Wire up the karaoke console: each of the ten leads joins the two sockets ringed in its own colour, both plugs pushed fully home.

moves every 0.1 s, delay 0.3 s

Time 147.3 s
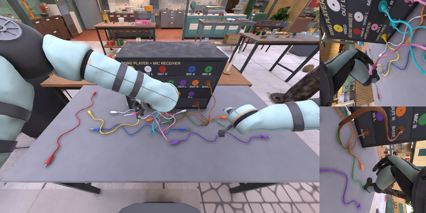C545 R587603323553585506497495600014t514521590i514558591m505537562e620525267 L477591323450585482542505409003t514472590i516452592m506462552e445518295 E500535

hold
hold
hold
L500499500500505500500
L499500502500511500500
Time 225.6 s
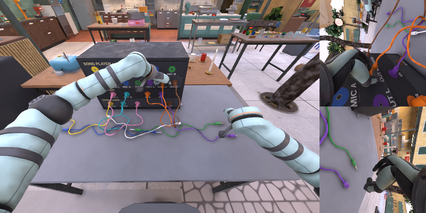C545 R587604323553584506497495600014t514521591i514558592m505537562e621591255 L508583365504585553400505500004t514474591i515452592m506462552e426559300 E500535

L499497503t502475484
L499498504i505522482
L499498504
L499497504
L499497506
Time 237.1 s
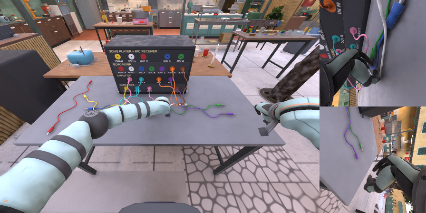C545 R611591318553585507496495600014t514521591i514558592m505537562e633577237 L481633362447585495518505402007t514474590i515447592m505464562e449575299 E500535

Lt501495500i500505500
hold
Lt501497500i501505500
Lt501498500i501505500
hold
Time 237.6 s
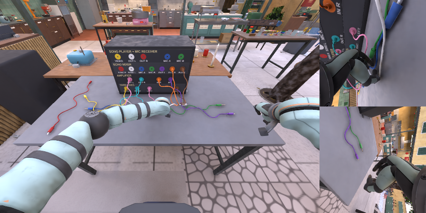C545 R611591318553585507496495600014t514521591i514558592m505537562e633577238 L481633362447585495518505402004t514472590i515449592m505464562e449575299 E500535

Lt500497500i500504500
Lt500497500i500504500
Lt500496500i500504500
L498501498t500496500
Lt500496500i501505499
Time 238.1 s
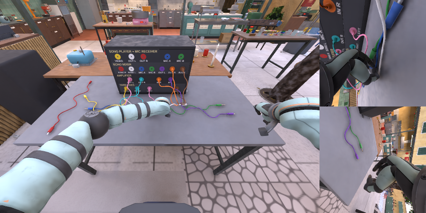C545 R611591318553585507496495600014t514521591i514558592m505537562e633577237 L481633362447585495518505402000t515469590i516455591m505464562e449575299 E500535

Lt500499499i500502499
Lt501495497i501506497m500500498
Lt501491495i502509495m500500497
Lt501490494i502510494
Lt501490495m500500497
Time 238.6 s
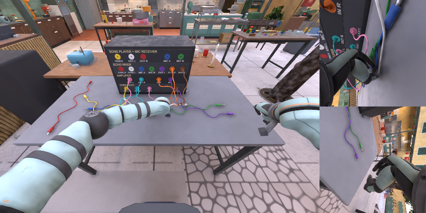C545 R611591318553585507496495600014t514521591i514558592m505537562e633577238 L481632362447585495518505402000t514467591i516455592m505464562e449575299 E500535

Lm500500497
hold
Lm500500497
L499499497
L501489495m500500497
L505478491
L511474485500501500500t501493496i501508496m500500498e499489503
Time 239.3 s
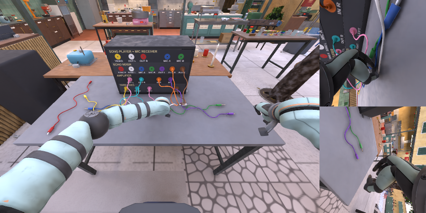C545 R611591318553585507496495600014t514521591i514558592m505537562e633577238 L481633362447585495518505402000t515467590i516455592m506463557e449575299 E500535

L517478478500503500500i501508495m500499498e501491502
L522487472500505501500t501491495i502509495e505497500
L526495468500506501500t501490494i502510494
L528498467500506500500
L528499467499506500500
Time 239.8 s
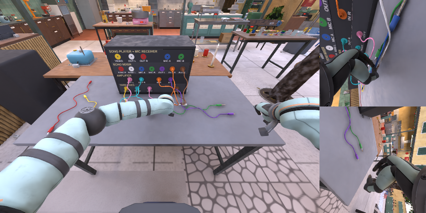C545 R611591318553585507496495600014t514521591i514558592m505537562e633577237 L486624356447585496515505401000t515467591i516456592m506463553e447571300 E500535

L527499467499506500500t501492495i502509495
L527499466500506500500t501494497i501506497
L527498466500506500500t501495497i501505497e519498498
L527498467500507500500e522487500
L527498467500507500500m500500501e524487499
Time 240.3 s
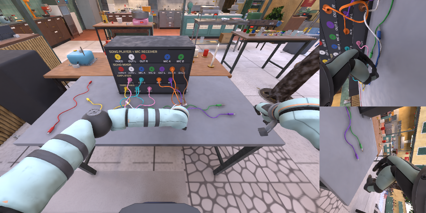C545 R611591318553585507496495600014t514521591i514558592m505537562e633577237 L501623339446584503503505400000t515467591i516456592m506462552e453573299 E500535

L527498467499506500500t501494497i501506497e524498494
L528498466499506499500t501495497i501505497e524504492
L528498466499506499500e525502491
L527499467499506500500
L527498468500507500500
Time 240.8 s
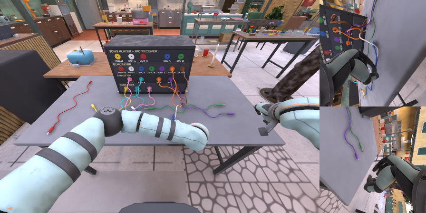C545 R610591318553585507496495600014t514521591i514558592m505537562e633577237 L516623321447584510491506401000t515467591i516456592m506462553e464570297 E500535

L529498473500507500500
L530498482500506499500t501493496i501506496
L525499505i502507496
L519501526t501492495i502508495m500500499
L513507532500501500500t501491495i501509494
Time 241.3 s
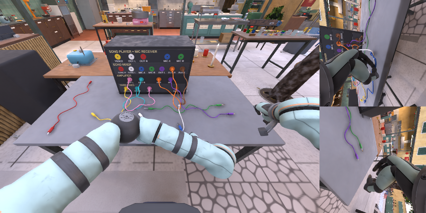C545 R610591318553585507496495600014t514521591i514558592m505537562e633577238 L533623304449584516478505403000t515467591i516456592m506462553e479569292 E500535

L507508523t501490494i500510493
Lt501490494
L499499501501501499500
Lt501493496i501507495
Lt501495497i501505497
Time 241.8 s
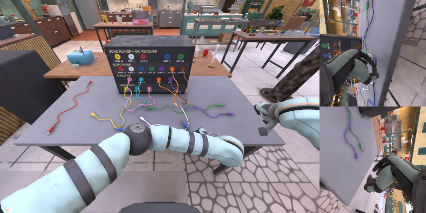C545 R610591318553585507496495600014t514521591i514558592m505537562e633577238 L543625314449584517475504403000t515467591i517456592m506462552e486574286 E500535

hold
Lm500500501
L498498499
hold
hold
hold
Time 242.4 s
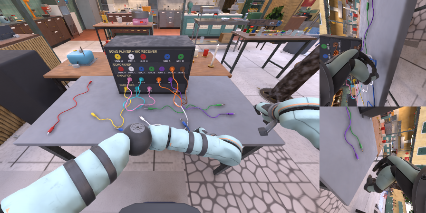C545 R610591318553585507496495600014t514521591i514558592m505537562e633577238 L543626314450585518475505403000t515468591i516456592m506462552e485574286 E500535

Lt500497499i500502498m500500501
Lt499508502i498491501m500501504
Lt498520503i497478502m500502505
Lt498524503i497474502m500501505
Lt499518501m500500505
Lt500510499m500499504
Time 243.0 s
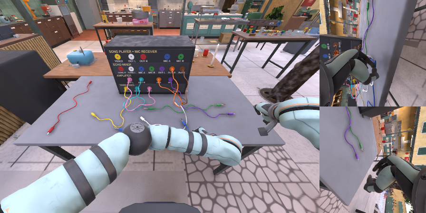C545 R610591318553585507496495600014t514521591i514558592m505537562e633577238 L543626314450585518475505403000t514470591i515452592m506463555e485574286 E500535

hold
hold
hold
hold
hold
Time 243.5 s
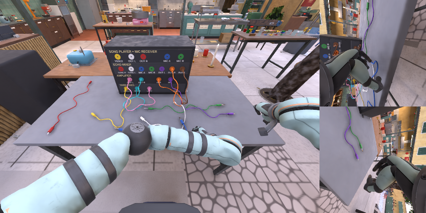C545 R610591318553585507496495600014t514521591i514558592m505537562e633577238 L543626314450585518475505403034t513493593i513428594m506463562e485574286 E500535

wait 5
L499490499
L499475499e501477507
L490465499t500494498i501505498e495459514
L476464500500499500500t501488498i501511498e485449519
L462471502500498500500t501488498i501511498e474453520
L451484503499497500500t501494499i501506499
L445492504499496500500t500499499i501505499
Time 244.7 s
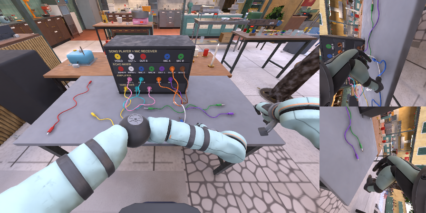C545 R610591318553585507496495600014t514521591i514558592m505537562e633577238 L541617314450585518474506404033t513492593i513429594m506463562e484564290 E500535

L444496503500496501500
L445496503500497501500
L445496503499497501500t500498500i500501500e453492508
L444496503499496501500t500501500i500501500e451496505
L444496504500496501500t500497499i500504499m500500499e450496502
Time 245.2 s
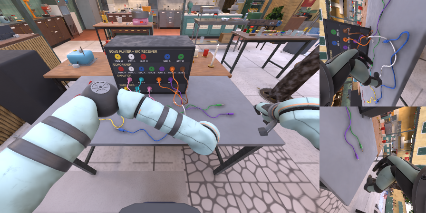C545 R610591318553585507496495600014t514521591i514558592m505537562e633577237 L516609316450585516479506403017t514482590i514441591m506463562e464547300 E500535

L444496504500497500500t500499500i499500500m500500501e448497498
L444496504500497500500t500496499i500503499m499500500e448498493
L445496503500496501500t501499501i500498501m500500501e447500489
L445496503
L445496503500497501500t500500501
